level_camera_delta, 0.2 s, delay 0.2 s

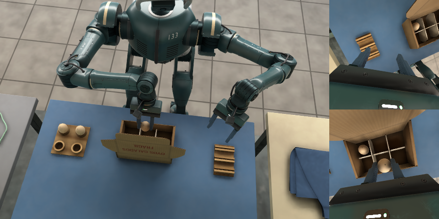R -36 1081 501, -5 94 -34, -99 0 13, 36. L 239 1028 456, -28 91 -30, -75 -1 66, 75. Base. Camera 1189, 3 88 47, 100 -4 0

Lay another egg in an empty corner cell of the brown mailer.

R573503491500499500498 L500500500 B500500500
